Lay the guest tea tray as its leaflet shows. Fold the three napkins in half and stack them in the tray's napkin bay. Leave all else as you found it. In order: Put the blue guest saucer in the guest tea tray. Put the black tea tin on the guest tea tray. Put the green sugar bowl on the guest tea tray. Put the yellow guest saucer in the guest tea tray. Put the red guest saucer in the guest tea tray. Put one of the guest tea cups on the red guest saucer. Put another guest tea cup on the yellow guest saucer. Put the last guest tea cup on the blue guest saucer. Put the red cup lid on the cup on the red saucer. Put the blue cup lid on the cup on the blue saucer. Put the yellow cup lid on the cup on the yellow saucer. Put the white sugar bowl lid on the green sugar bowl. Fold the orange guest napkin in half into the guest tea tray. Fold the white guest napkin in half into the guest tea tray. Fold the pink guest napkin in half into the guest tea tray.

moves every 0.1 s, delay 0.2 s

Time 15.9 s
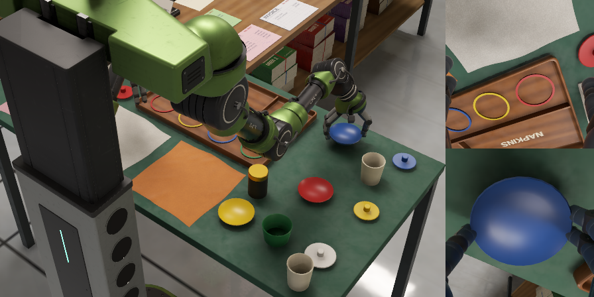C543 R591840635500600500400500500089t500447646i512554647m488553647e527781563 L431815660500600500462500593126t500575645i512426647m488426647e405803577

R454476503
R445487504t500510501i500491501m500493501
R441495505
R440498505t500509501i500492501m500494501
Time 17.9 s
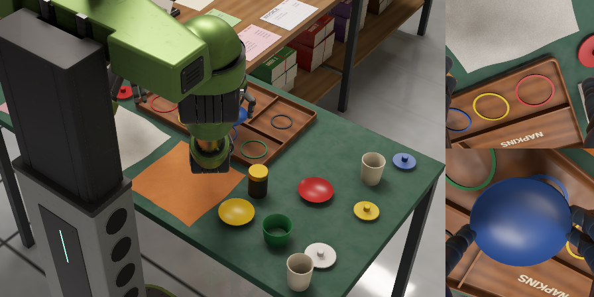C543 R504830642500600500400500500089t500447645i512554646m488553646e491791558 L431815660500600500462500593126t500575645i512426647m488426647e405803577

R494513499t500504501i500496501m500497501
Rt500506500i500494500m500496500
Rt500510500i500491500m500493500
Rt500515500i500487500m500489500
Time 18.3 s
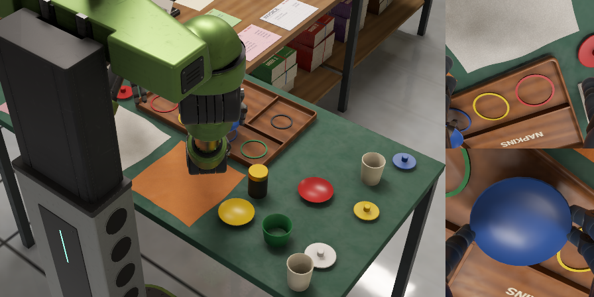C543 R499837643500600499400500500091t500446646i512554647m488553647e489792557 L431815660500600500462500593126t500575645i512426647m488426647e405803577

Ri500488501
Rt500511501i500491501m500492501 L500500499
Rt500508501i500493501m500495501
Rt500506501i500495501m500496501
R501499499t500505500m500496500
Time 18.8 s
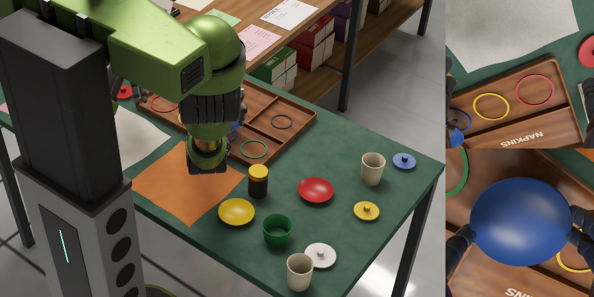C543 R499837643500600500400500500089t500447645i512554646m488553647e489792557 L431815660500600500462500593126t500575645i512426647m488426647e405803577

Rt500508500i500492500m500494500
Rt500512500i500489500m500491500
Rt500514500i500488500m500490500
Rt500511501i500491501m500492501
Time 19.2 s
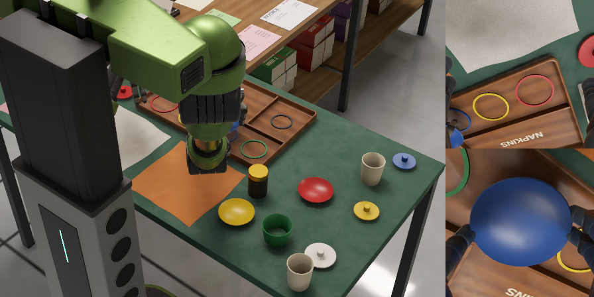C543 R499837643500600500400500500090t500446645i512554646m488553647e489792557 L431815660500600500462500593126t500575645i512426647m488426647e405803577

Rt500508501i500493501m500495501
Rt500506501i500495501m500496501
R500501498t500504500i500496500m500497500
R500503499t500507500i500494500m500495500
R500505499t500511500i500490501m500492500
R499506500
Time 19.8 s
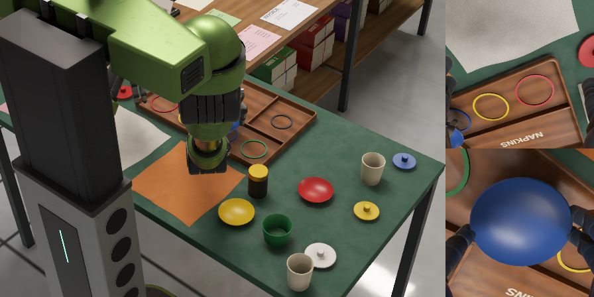C543 R499837643500600500400500500090t500446645i512554646m488553647e489792557 L431815660500600500462500593126t500575645i512426647m488426647e405803577

R499506500501500499500t500509501i500492501m500494501
R499507500t500506501i500494501m500496501
R500507499t500504500i500496500m500497500
R500507499t500506500i500495500m500496500
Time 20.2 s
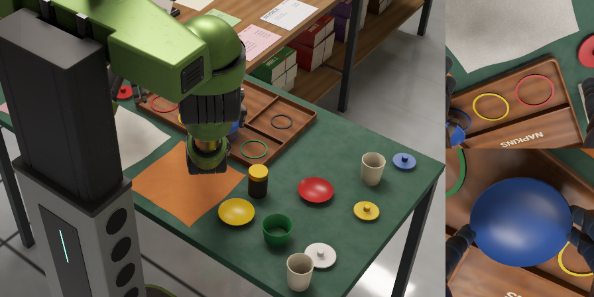C543 R499839643500600500400500500089t500447645i512554647m488553647e489792557 L431815660500600500462500593126t500575645i512426647m488426647e405803577

R500507499t500509500i500492500m500494500
R500507499t500511501i500491501m500493501
R500507499t500509501i500493501m500494500
R500507499t500505501i500495501m500497500
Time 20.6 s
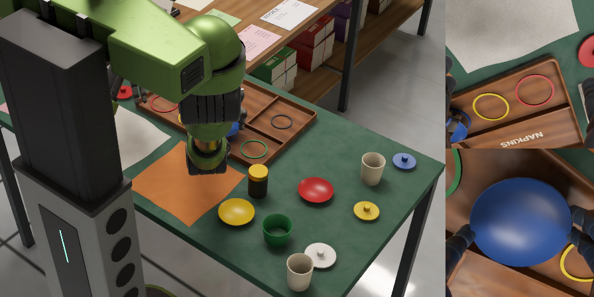C543 R499842643501600500400501500089t500447645i512554646m488553647e489792557 L431815660500600500462500593126t500575645i512426647m488426647e405803577

R500507498t500504500i500496500
R500506498i500495500
R500505498t500507501i500493501m500495501
R500503499
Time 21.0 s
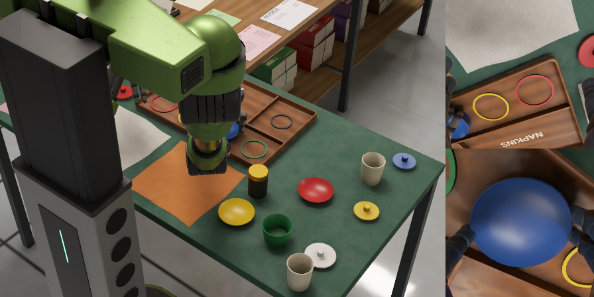C543 R499845643501600500400501500090t500446645i512554646m488553646e489792557 L431815660500600500462500593126t500575645i512426647m488426647e405803577

Rt500506501i500495501m500496501
Rt500503500i500497500m500497500
R500499499t500500499i500499500m500499500
R501499499
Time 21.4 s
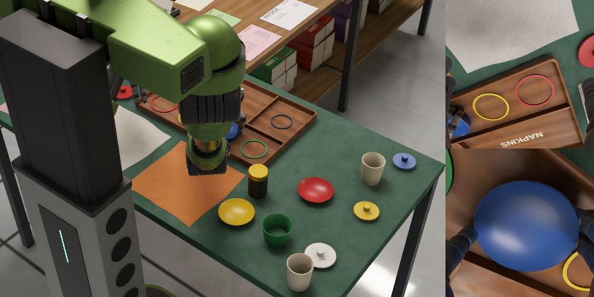C543 R499845643500600500400500500085t500449646i512551647m488552647e489792557 L431815660501600500462500593126t500575645i512426647m488426647e405803577

hold
Rt500501501i500499500
hold
hold
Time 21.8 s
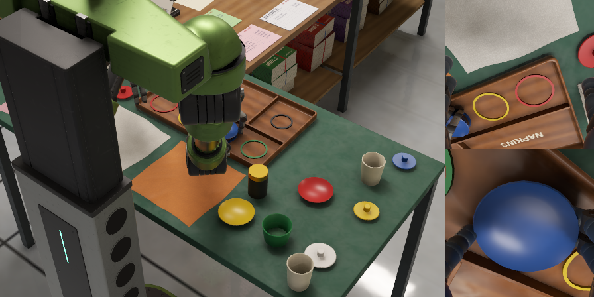C543 R499845643500600500400500500086t500448645i512551647m488552647e489792557 L431815660500600500462500593126t500575645i512426647m488426647e405803577

Rt500501500i500499500m500499500
Ri500499500
Rt500499500i500501500m500501500
Rt500498500i500502500m500502500
Rt500496500i500504500m500503500
Rt500495500i500505500m500505500
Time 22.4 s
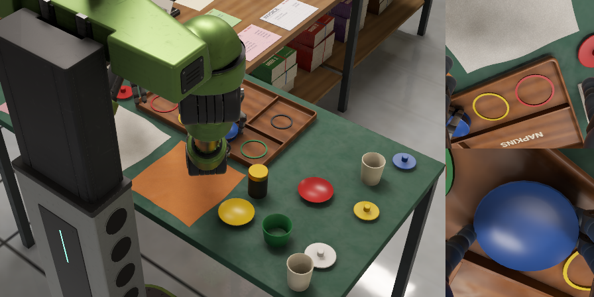C543 R499845643500600500400500500087t500448646i512552647m488553647e489792557 L431815660501600500462500593126t500575645i512426647m488426647e405803577

Rt500489500i500510500m500510500
Rt500490500i500509500m500509500
Ri500507500
hold
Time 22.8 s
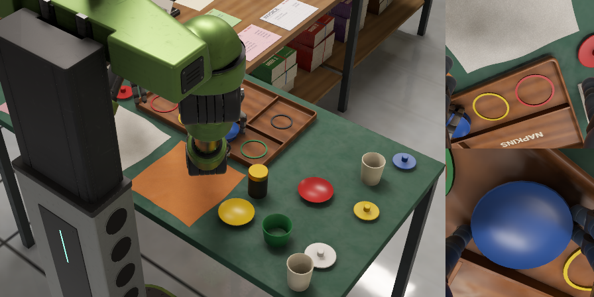C543 R499845643501600500400501500102t500440646i512559647m488560647e489792557 L431815660500600500462500593126t500575645i512426647m488426647e405803577

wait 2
R500491499
R500482498
R500468497500499501500
R501458495
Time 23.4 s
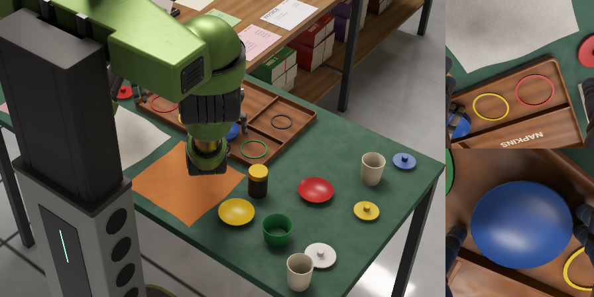C543 R499845643501600500400501500112t500435646i512564647m488564647e489792557 L431815660500600500462500593126t500575645i512426647m488426647e405803577

R503450492500498501500t500503501i500497501m500497501
R506447488500498500500t500501500i500498500m500499500
R509449479500497500500t500503501i500497501m500497501
R512454471500496500500t500501499i500499499m500498499
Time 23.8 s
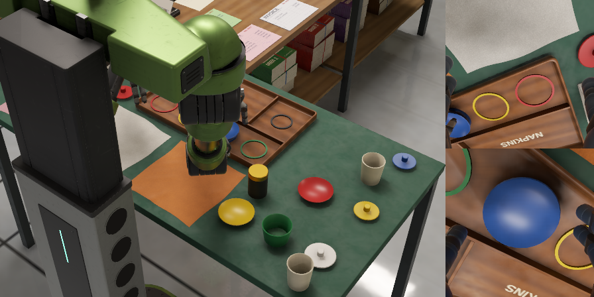C543 R499833642500600500400500499111t500435646i512564647m488564647e489792557 L431815660501600500462500593126t500575645i512426647m488426647e405803577

R516467460500495500500t500501500i500499500m500499500
R518480452499493500500t500505501i500496501m500496501
R520491446499493500500t500499500i500501500m500500499
R521497445499493500500t500503500i500498500m500496500
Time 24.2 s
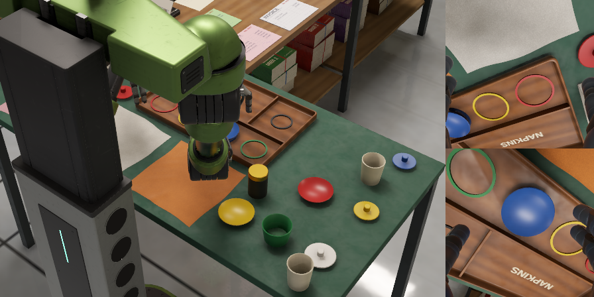C543 R503818634500600501400500495106t500438646i512561647m488561647e491794553 L431815660501600500462500593126t500575645i512426647m488426647e405803577

R521499444500493500500t500499499i500500499m500499499
R521500444500493500500t500502499i500498499m500497500
R520500444500493499500t500503499i500497499
R520500444499493499500t500502500i500499500m500498500
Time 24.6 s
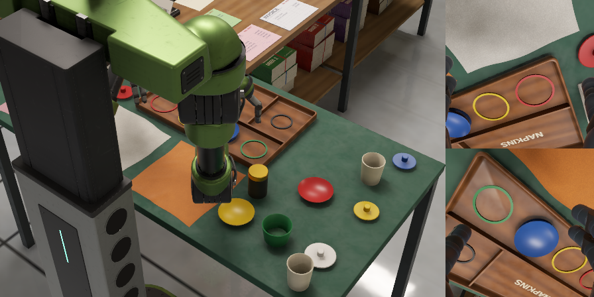C543 R510816617499600500401499487101t500440646i512559647m488558647e493800538 L431815660501600500462500593126t500575645i512426647m488426647e405803577

R520500444499493499500t500507501i500495501m500493501
R520500445499493500500t500501500i500499500m500499500
R519500450500494500500t500504500i500496500m500497500
R516500456500494500500t500501499i500499499
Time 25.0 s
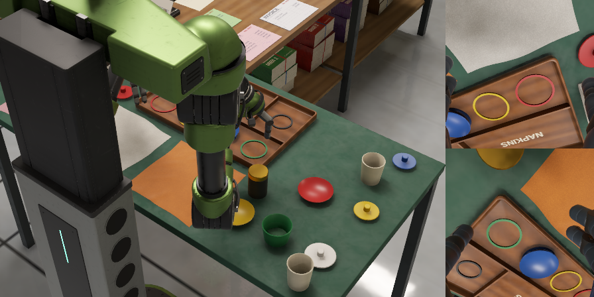C543 R517816599500600500402500479096t500443646i512557647m488556647e494803520 L431815660501600500462500593126t500575645i512426647m488426647e405803577

R512500466t500501500i500499500
R508500475500497499500t500507500i500495500m500494500
R504500485t500499500i500499500m500500499
Rt500499500m500501500
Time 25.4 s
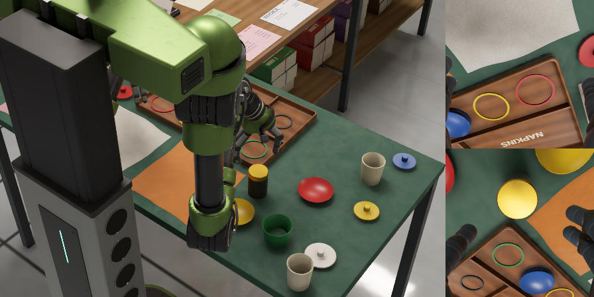C543 R523816584499600500404500472090t500446646i512554647m488553647e492803505 L431815660500600500462500593126t500575645i512426647m488426647e405803577

hold
hold
hold
hold
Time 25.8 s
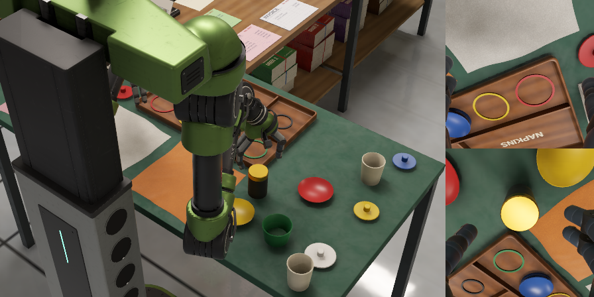C543 R524816580500600500404500471089t500446646i512553647m488553647e491803501 L431815660500600500462500593126t500575645i512426647m488426647e405803577

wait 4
R499504501t500502500i500498500m500498500
R499509502t500505500i500495500m500496500
R499516503t500502500i500498500m500499500
R499521503499500501500t500506500i500495500m500495500
R498525503t500499500i500501500m500499500
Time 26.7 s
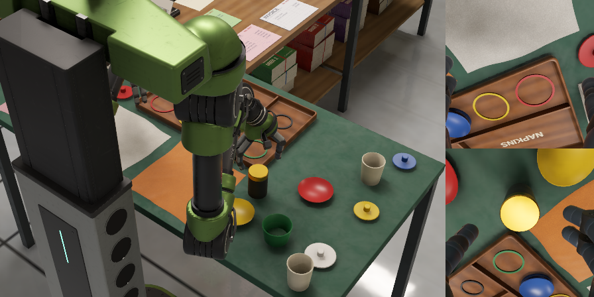C543 R524818581500600500404500471085t500449646i512550647m488551647e491803501 L431815660500600500462500593126t500575645i512426647m488426647e405803577

R498528503t500499500i500499500m500500499
R498530502t500499500m500500499
R499530502m500499500
R499527500t500504500i500497500m500496501
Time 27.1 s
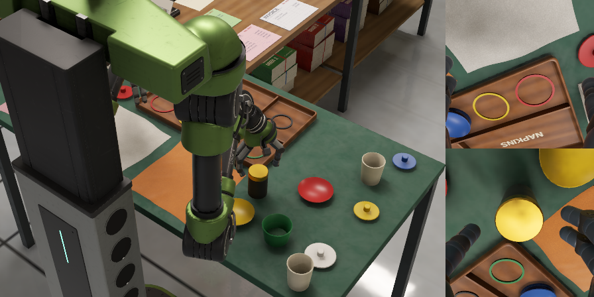C543 R523826582499600499404499471083t500449646i512549647m488550646e491803500 L431815660500600500462500593126t500575645i512426647m488426647e405803577

R500524499t500501500i500499500m500499501
R499518499t500503500i500496500m500496500
R500513499t500499500i500501500m500501500
Ri500501500
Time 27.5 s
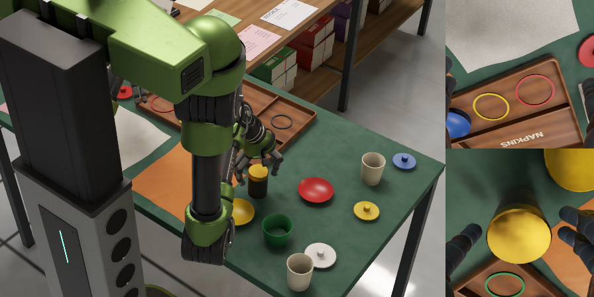C543 R523835583499600499404499471079t500451646i512548647m488547647e491802497 L431815660500600500462500593126t500575645i512426647m488426647e405803577

R500503499
Rm500501500
hold
hold
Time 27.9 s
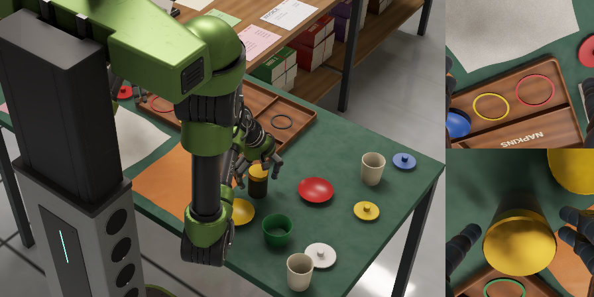C543 R523838583499600499404499471080t500451646i512548647m488548647e490802496 L431815660500600500462500593126t500575645i512426647m488426647e405803577

Rt500507500i500492500m500492500
Rt500511500i500488500m500488500
Rt500511500i500488500
Rt500511500i500488500m500488500
Rt500511500i500489500m500489500
Rt500505499i500497499m500496499
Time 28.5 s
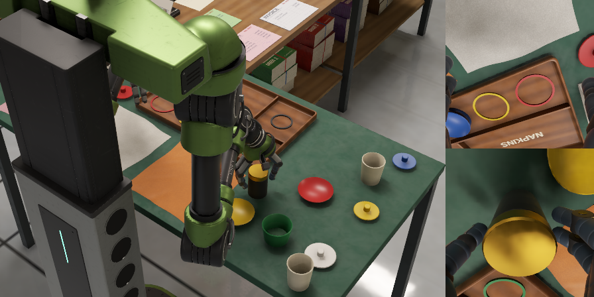C543 R523838583499600499404499471062t500459646i512539647m488539647e490802495 L431815660500600500462500593126t500575645i512426647m488426647e405803577

Rt500510498i500493499m500493499
Rt500515495i500489497m500490497
Rt500516496i500487498m500489498
Rt500516496i500485497m500487497
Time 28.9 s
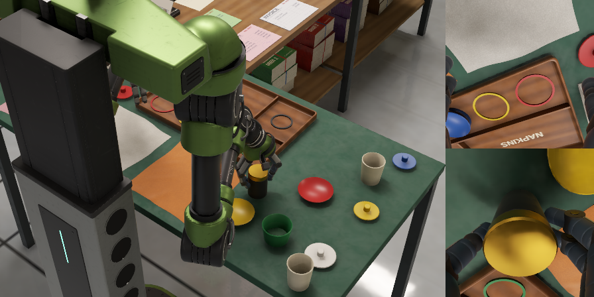C543 R523838583499600499404499471049t500466646i512533646m488532646e490802495 L431815660500600500462500593126t500575645i512426647m488426647e405803577

Ri500484497
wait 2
R499491499
R499481499
R499468500501499499500
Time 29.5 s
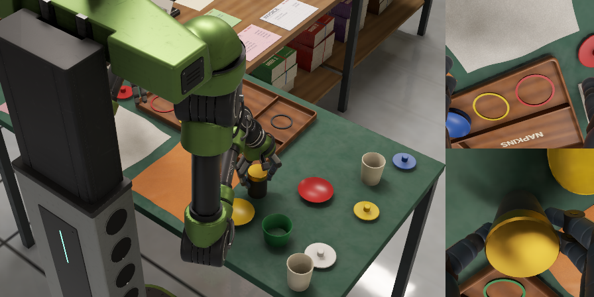C543 R523838583499600499404499471046t500468645i512532646m488531646e490802495 L431815660500600500462500593126t500575645i512426647m488426647e405803577

R501459504
R504458515
R508463528
R512476542
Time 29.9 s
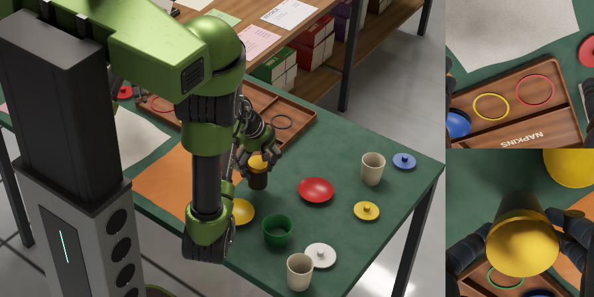C543 R523828583500600500405500470046t500468645i512532646m488531646e491802498 L431815660500600500462500593126t500575645i512426647m488426647e405803577

R515487550
R516495554
R516498555
R516499555
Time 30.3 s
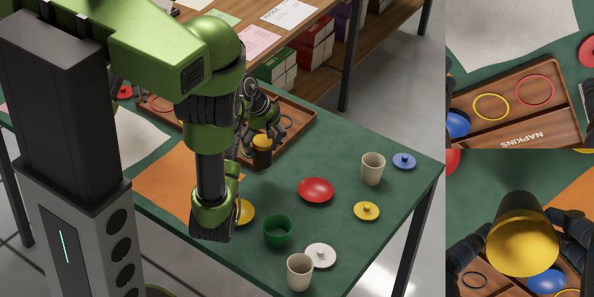C543 R527820597500600500405500470046t500468645i512532646m488531646e494803514 L431815660500600500462500593126t500575645i512426647m488426647e405803577

R516499555
R516499555
R516498555
R516498555
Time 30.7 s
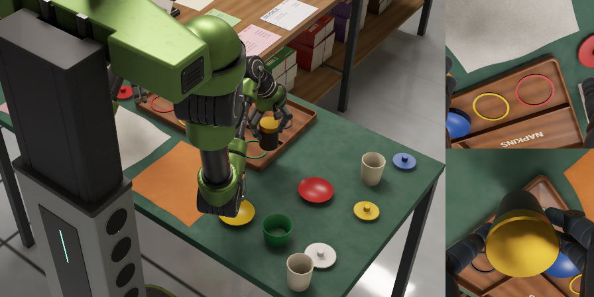C543 R532820615500600499405500470046t500468645i512532646m488531646e498801532 L431815660500600500462500593126t500575645i512426647m488426647e405803577

R516498554
R516498554
R517499554
R517501554
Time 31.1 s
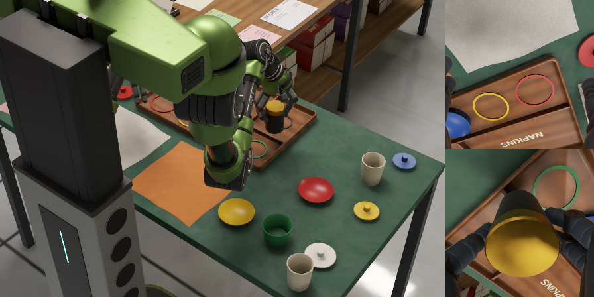C543 R538820634500600499405500470046t500468645i512532646m488531646e502796548 L431815660500600500462500593126t500575645i512426647m488426647e405803577

R516506552
R512516541
R508524528
R504526515
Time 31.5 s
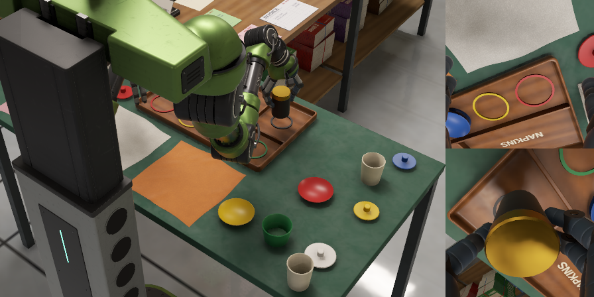C543 R543821652500600499405500470046t500468645i512532646m488531646e506787564 L431815660500600500462500593126t500575645i512426647m488426647e405803577

R502521507
R501513502
hold
hold
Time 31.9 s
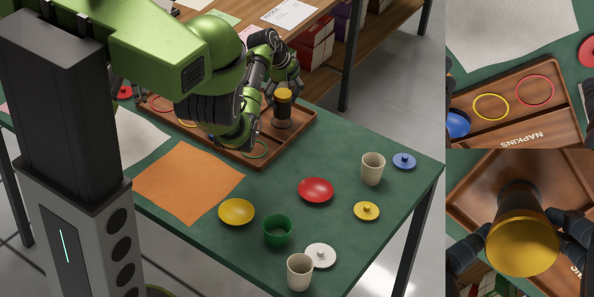C543 R544829658500600500405500470046t500468645i512532646m488531646e507783569 L431815660500600500462500593126t500575645i512426647m488426647e405803577

hold
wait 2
R500501498
R500504498500501500500
R501506498
